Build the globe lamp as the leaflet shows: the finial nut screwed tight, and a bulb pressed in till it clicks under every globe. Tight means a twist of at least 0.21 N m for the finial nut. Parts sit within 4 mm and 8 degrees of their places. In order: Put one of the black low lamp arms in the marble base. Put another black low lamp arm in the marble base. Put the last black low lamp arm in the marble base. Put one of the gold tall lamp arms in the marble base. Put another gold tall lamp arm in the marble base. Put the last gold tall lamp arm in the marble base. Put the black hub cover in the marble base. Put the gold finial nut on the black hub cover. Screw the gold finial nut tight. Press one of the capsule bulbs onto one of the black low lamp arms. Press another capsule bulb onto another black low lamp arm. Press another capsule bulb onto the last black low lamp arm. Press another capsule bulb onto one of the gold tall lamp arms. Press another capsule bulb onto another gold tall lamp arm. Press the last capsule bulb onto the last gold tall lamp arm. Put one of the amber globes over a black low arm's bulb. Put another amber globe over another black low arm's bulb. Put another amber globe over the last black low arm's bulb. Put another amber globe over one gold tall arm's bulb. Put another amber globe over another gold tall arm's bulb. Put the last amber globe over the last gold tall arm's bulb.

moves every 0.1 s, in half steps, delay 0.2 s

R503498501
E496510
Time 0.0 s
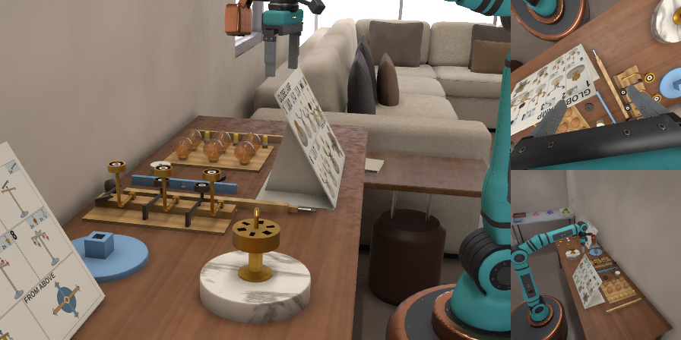C519 R514555580500600500455500411110

E488534
E478562
E473579
E474575
E482551
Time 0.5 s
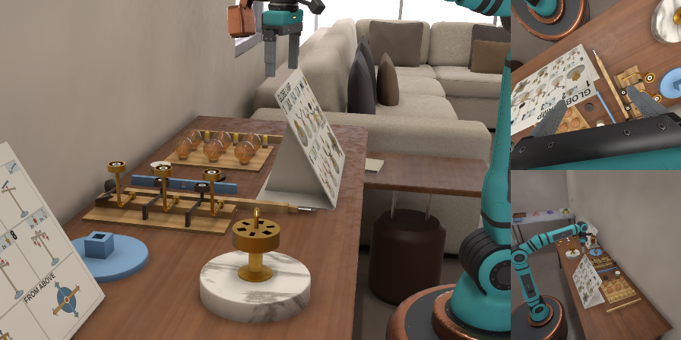C519 R514555580500600500455500411110

hold
hold
hold
hold
hold
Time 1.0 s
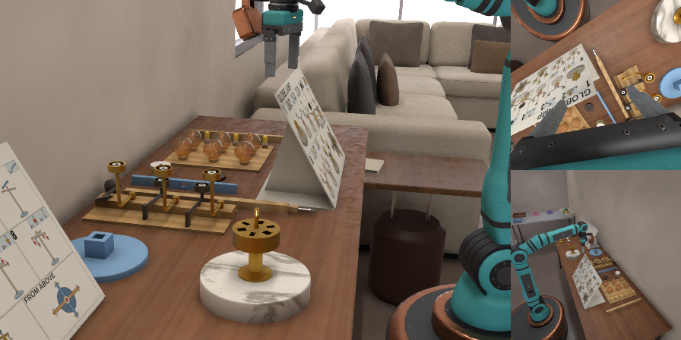C519 R514555580500600500455500411110

hold
B501500500
B509502500
B522506500
B532509500
B532509500
B521506500
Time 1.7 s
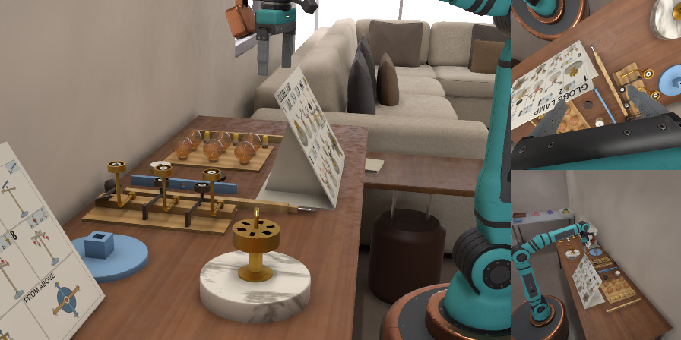C519 R506555582500600500455500411110

hold
hold
hold
hold
hold
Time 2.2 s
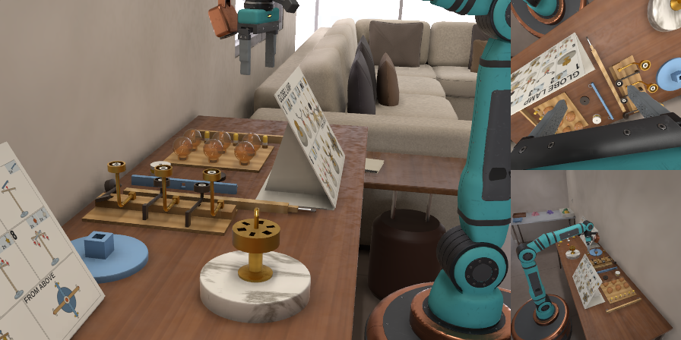C519 R501554582500600500455500411110

hold
hold
R491514491498482501484
R478534480496462502460
R462562467493438503460
R451580459491420504460
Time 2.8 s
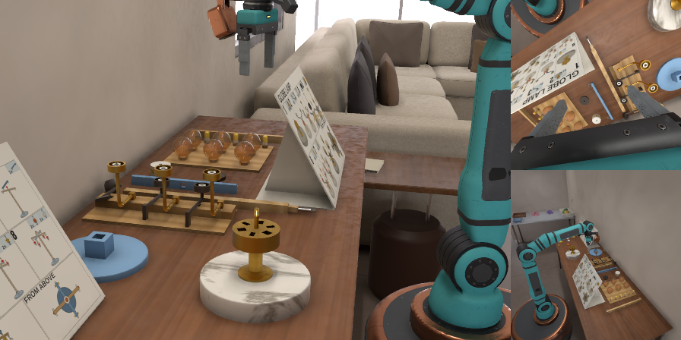C519 R500556582500600500460500408098

R447594455491410505469
R444598452491408507470
R443602451490408510500
R443600451491408511500
R444602452491408512500
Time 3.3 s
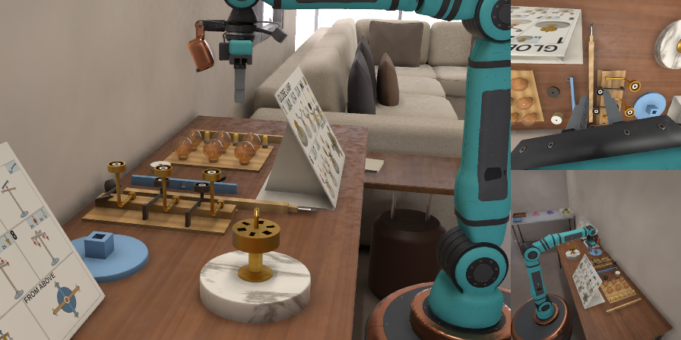C519 R488574573499600494519494402018

R446602453490410513500
R446604454491412515500
R447602455492412517500
R449604458491416517500
R453600460492424516500
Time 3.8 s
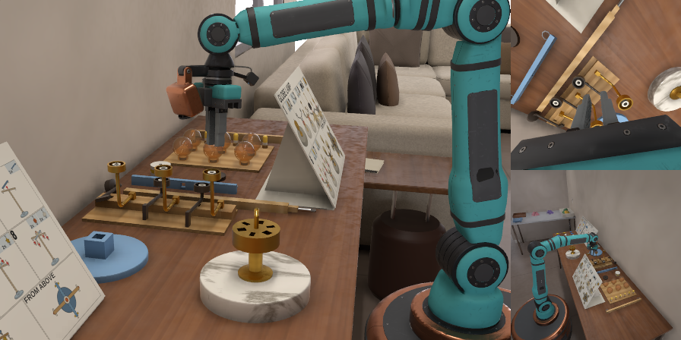C519 R476597562498599486576493436018

R465586469493442513500
R476566479496460510500
R489536491498478507500
hold
hold
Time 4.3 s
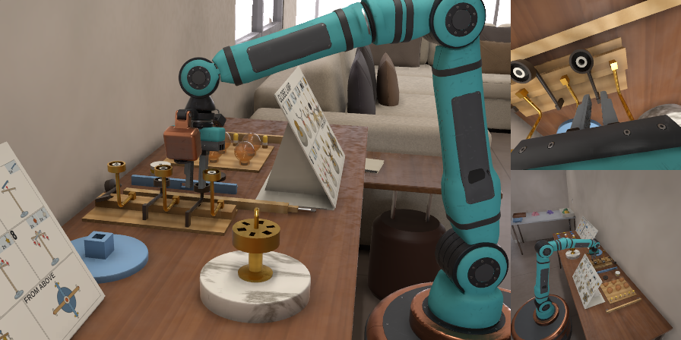C519 R467616555496598480597499478018

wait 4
R504496501
R504494501
hold
hold
hold
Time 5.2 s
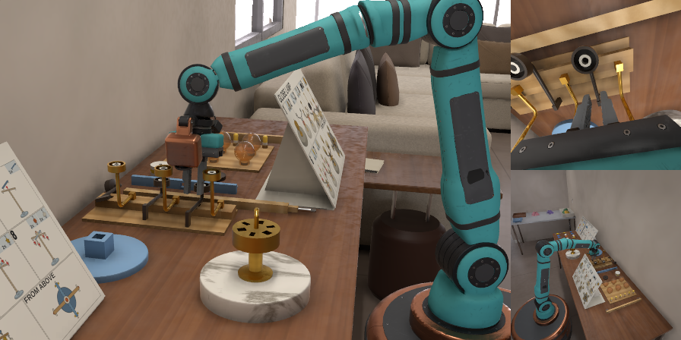C519 R467617555496598480598500480018

R502512498
R501528494
R500540492
R500542492
R500534492
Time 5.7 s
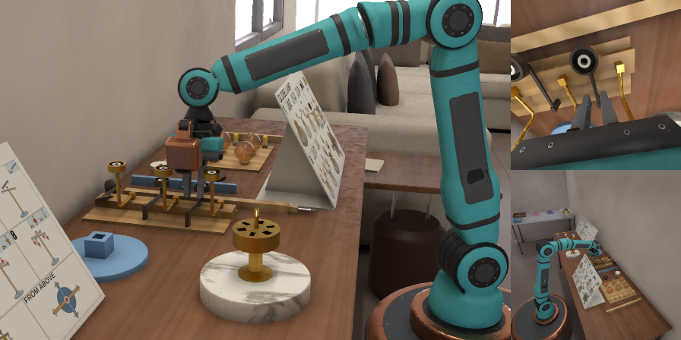C519 R467621554496598480598500480018

R501528494
R501516496
hold
hold
R502496502500500500482
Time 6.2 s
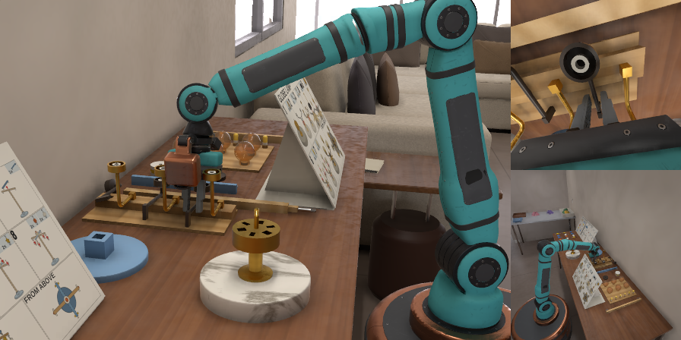C519 R467627553496598480598500480018

hold
hold
hold
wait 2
R502476500
R502452500
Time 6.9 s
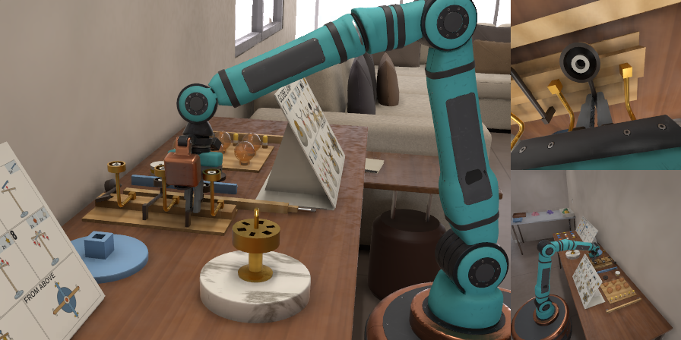C519 R467627553496598480598500480007

R504418499
R504394497500502500500
R506374491502510498500
R510366480501522496500
R516368464502540491500
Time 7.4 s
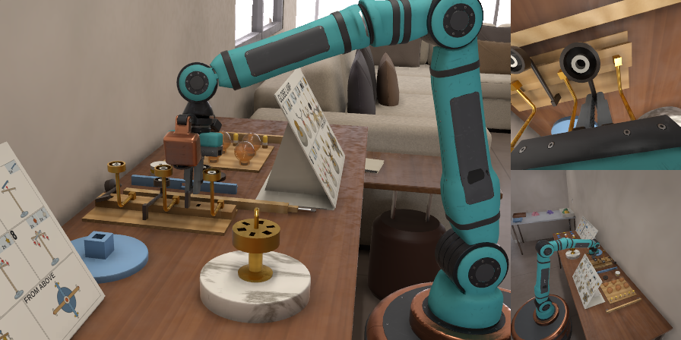C519 R467610552496598480598500478007

R521376447503558489500
R529394427505578484500
R533416411507592482500
R537440401508604482500
R540460396507610484500
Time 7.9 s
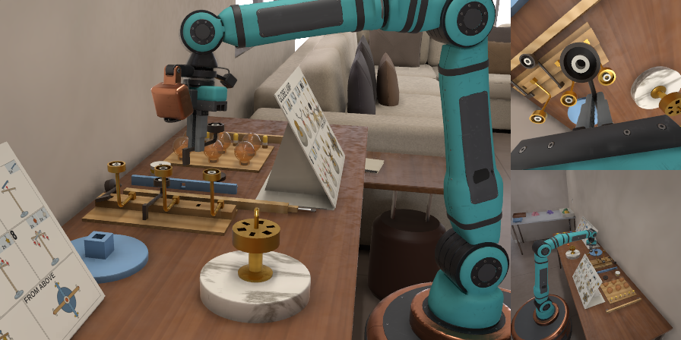C519 R471586540497599485578493438007

R541474395508612485500
R540486395508614488500
R540492395509614489500
R541492394510614490500
R540492394510614493500
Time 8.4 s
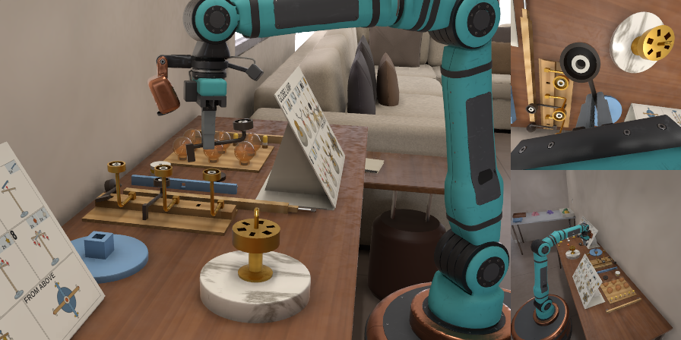C519 R479581518499600493505494400007

R540494395511614495500
R540494394510614497500
R541496393511614499500
R541498393511614502500
R540502393511614503500
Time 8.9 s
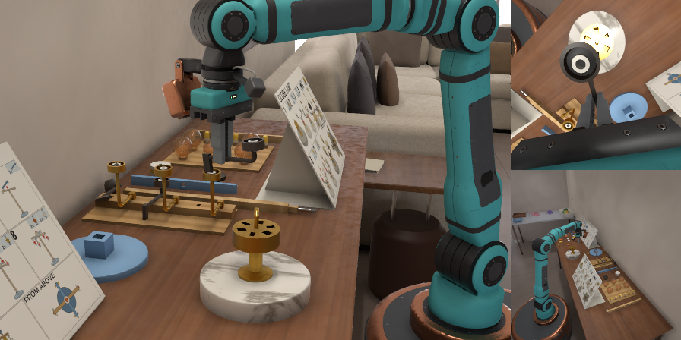C519 R487580495500600502428502430007

R539512394512614504500
R540528395513614506500
R537544407512602507500
R528554432507574507500
R518550461504544504500
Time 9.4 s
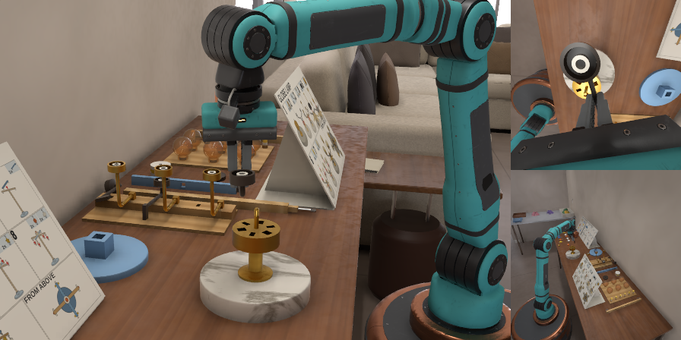C519 R495585472502599511400501506007

R509530484
R505512495500508500500
hold
hold
hold
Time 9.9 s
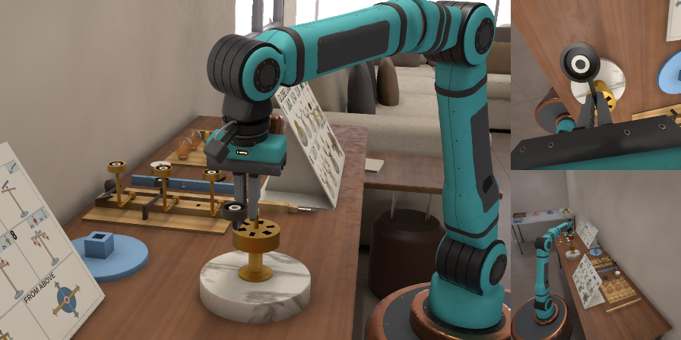C519 R497592467503599513403499526007

R501516502
R501532502
R501536502
R500528500
R502518501
R502514501
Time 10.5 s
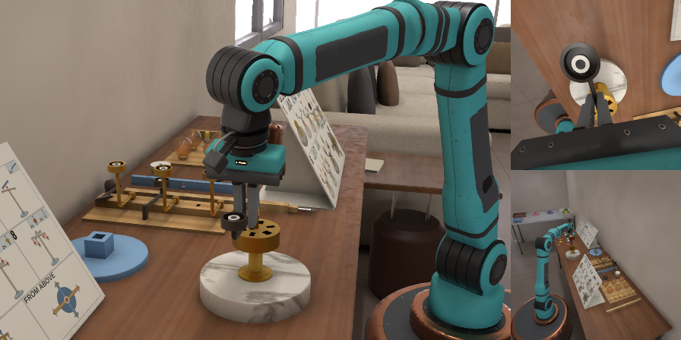C519 R497597467503599513403500526007

R502508501
hold
hold
hold
R502508501
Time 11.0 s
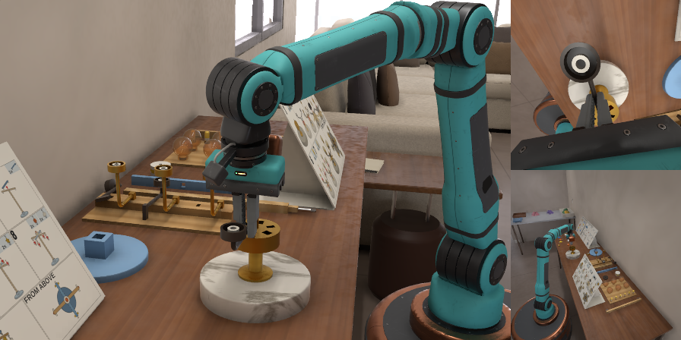C519 R497600467503599513403499526007

R502516501
R502522501
R502518501
hold
R502502501
hold
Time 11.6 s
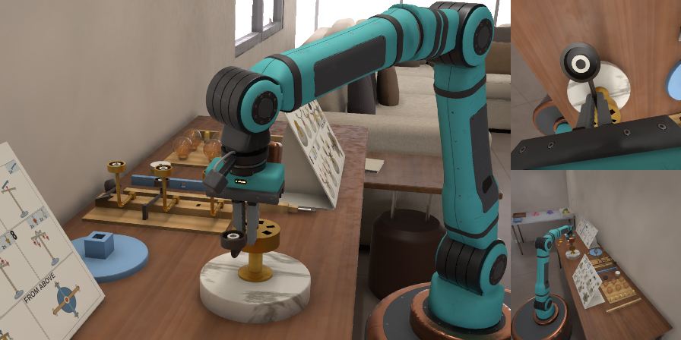C519 R497603467503599513403500526007

hold
R502500501500500500510
R502500501500500500509
hold
hold
hold
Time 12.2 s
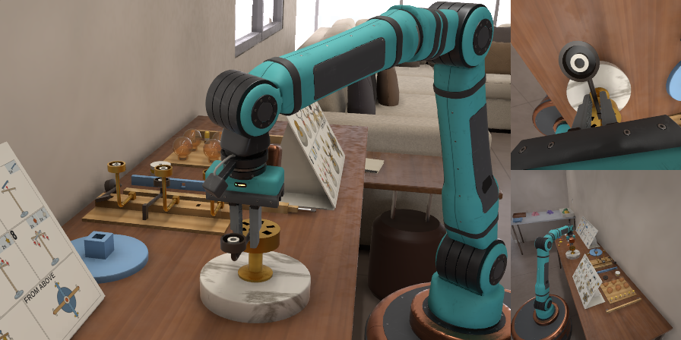C519 R497604467503599513403500526016

hold
R502476499
R498454501498496501500
R490430517494480500500
R478418541487460499503
R463422568481434498500
R454434589478416500500
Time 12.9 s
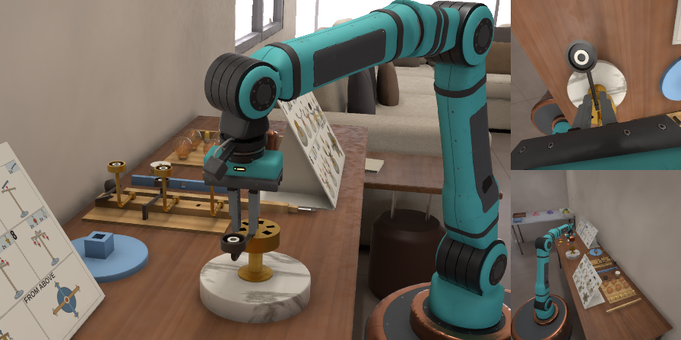C519 R495594469502599510401501516019

R446450601476402503500
R442462606475398508504
R441470606475396513500
R441476606476396516500
R443480606479398520500
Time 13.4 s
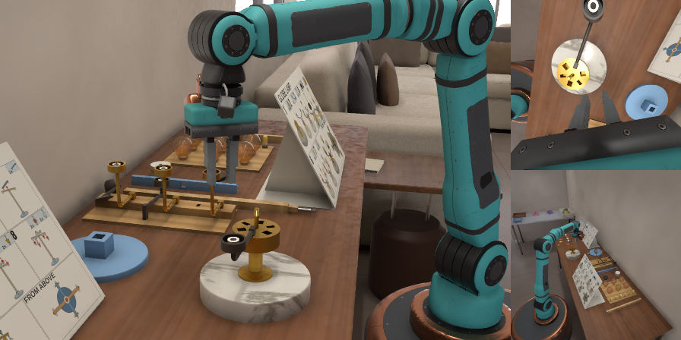C519 R483584490499600492414496450023

R443482605478398524503
R442486606479400527500
R442488605479400530500
R444492607481402535500
R443496607480402541500
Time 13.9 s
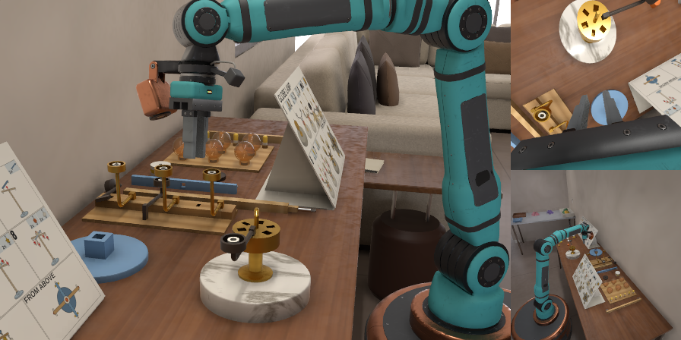C519 R470581512496596474474474407026

R442502607481404544500
R443508607482404547500
R442518606485408550500
R444526605485410552500
R446540601486416553500
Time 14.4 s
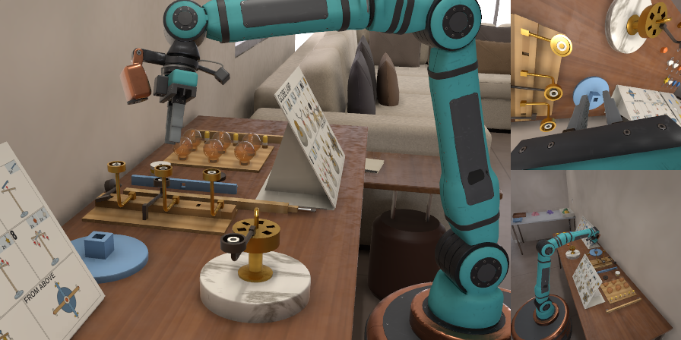C519 R457582535491589456550465420026

R447554597487420555500
R453572587489430552500
R459588576490440547500
R469602560493454537500
R478612545495468527500
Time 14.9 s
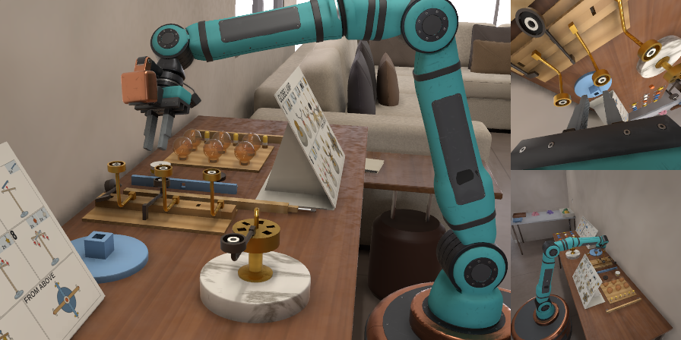C519 R446595555488580441593488465026

R489604526497480518500
R496584516
R499552506
R503526504500498502500
hold
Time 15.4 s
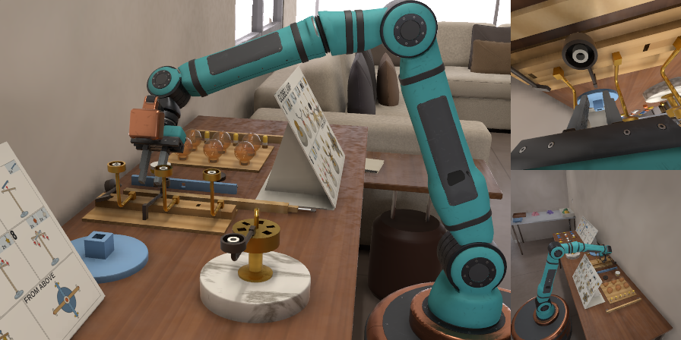C519 R443616561488577437598500480026

hold
hold
R500508490
R498518480502500500500
R497528472
R497530472
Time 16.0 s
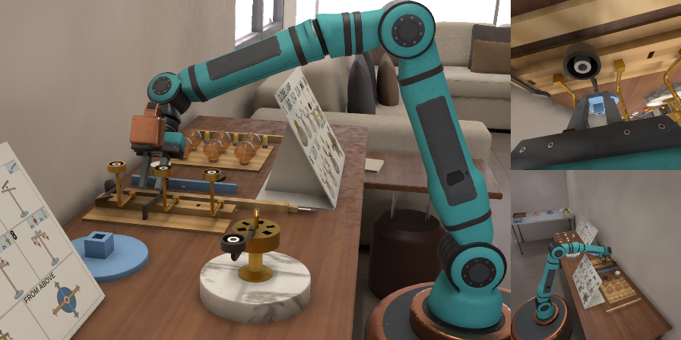C519 R442618560488577437598500481026

R498526478
R499520482
hold
hold
hold
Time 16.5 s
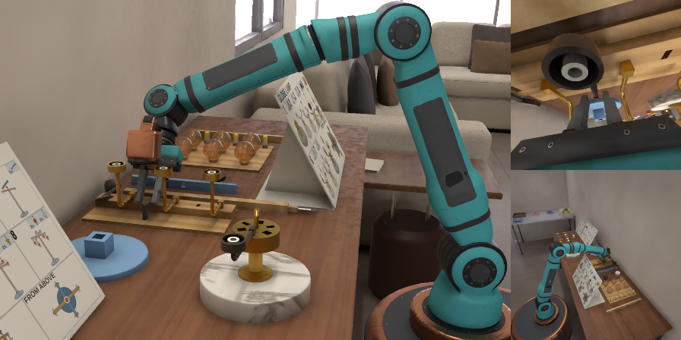C519 R441624555488578438598500481026

R502496500500500500474
hold
hold
hold
hold
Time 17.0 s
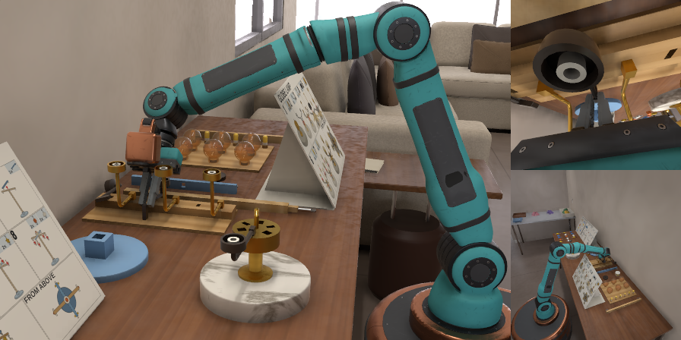C519 R441624555488578438598500481007

hold
R502476502
R504452501
R506418499500502500500
R507396496
R510378490502504500500
R517370484502506500500
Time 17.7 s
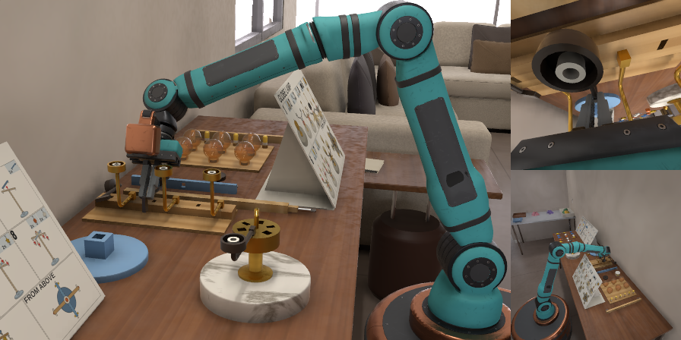C519 R442616554488578438598500480007

R527368474504512497500
R537374465505516497500
R550386451507522496500
R561400436509526495500
R574420425509532495500
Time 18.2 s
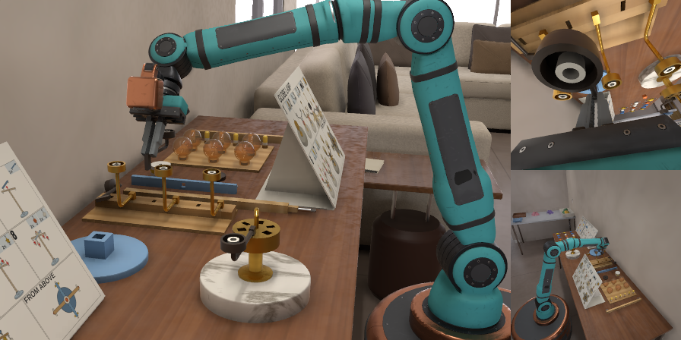C519 R446590549484580441596499473007

R581438417509536495500
R587460411507540495500
R589476407506540495500
R590492407507542496500
R590504407506542498500
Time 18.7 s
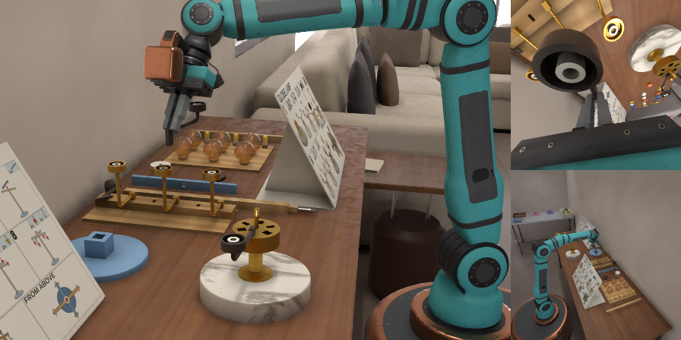C519 R462576532474584452586498449007

R592512406504542499500
R591516406504542502500
R592520408503542503500
R592522408503542503500
R592524407500542503500
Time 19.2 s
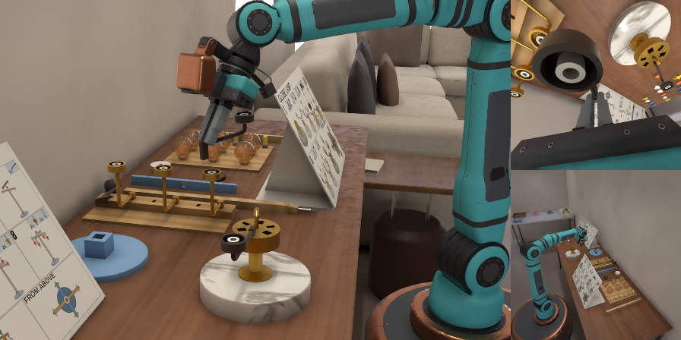C519 R481578512462586466566500425007

R589524407499542504500
R589528407497542505500
R586530412496540507500
R570532429497532507500
R552532449498524506500
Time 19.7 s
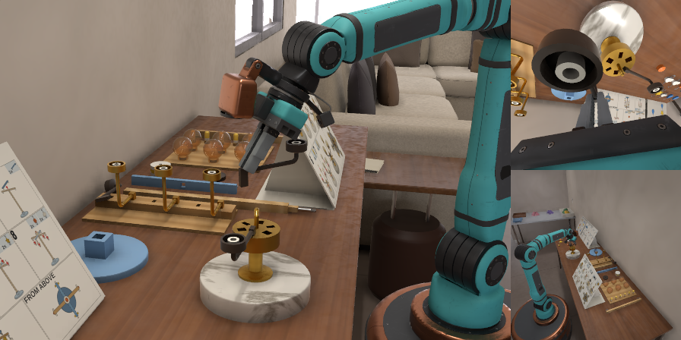C519 R499584492451585480539502408007

R530522472
hold
hold
hold
hold
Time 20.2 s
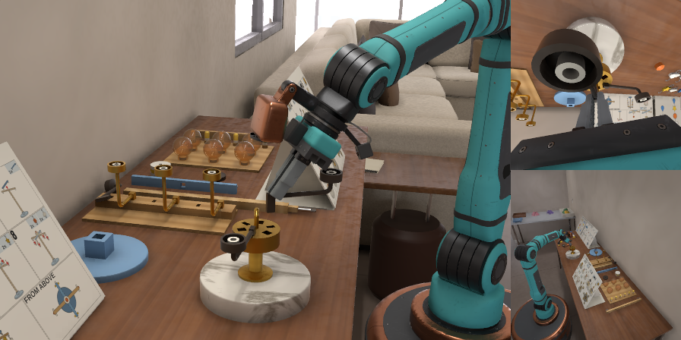C519 R508590483446583486526502404007

R502516499
R502532499
R502538499
R502530501498502499500
R504520501
R504516501
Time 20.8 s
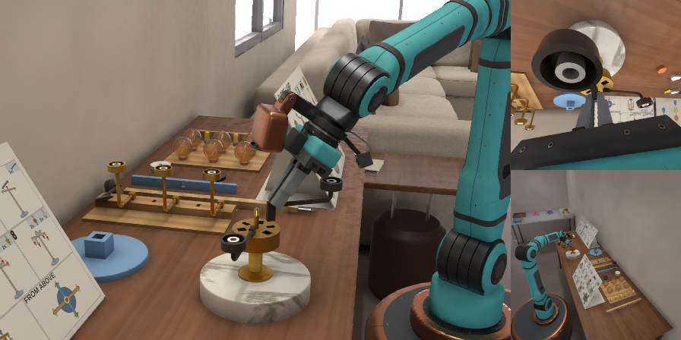C519 R508595483446583486527502404007

hold
hold
hold
hold
R502508501
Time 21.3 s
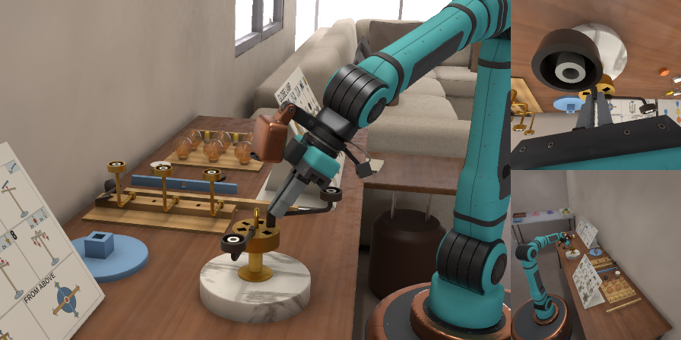C519 R508598483446583486526501403007

R502518501
R502522501
R504518501
R504510501
hold
hold
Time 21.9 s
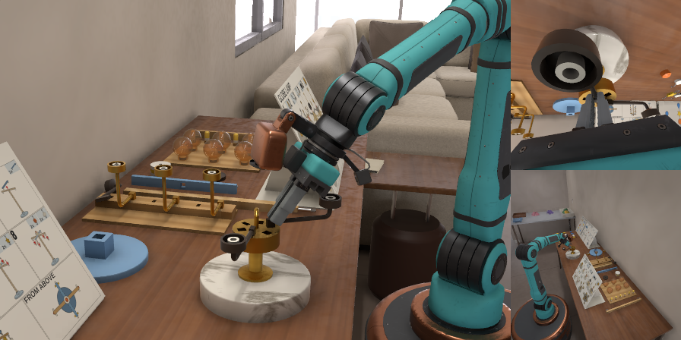C519 R508601483446583486526501403007

R502500501501500498510
hold
hold
hold
hold
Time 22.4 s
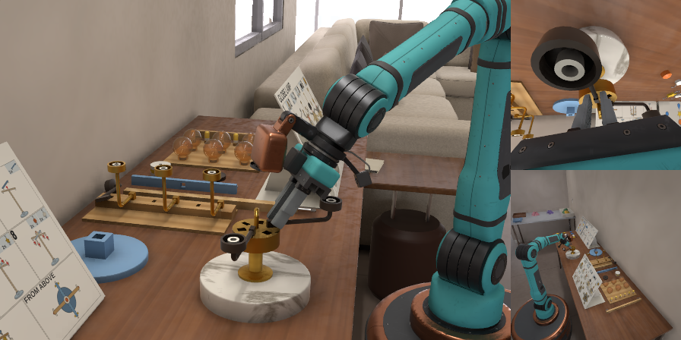C519 R508602483446583486526501403017

hold
R507476504502498501500
R509456513
R486440538504490499500
R457440565507484498500
R429450588512478495500
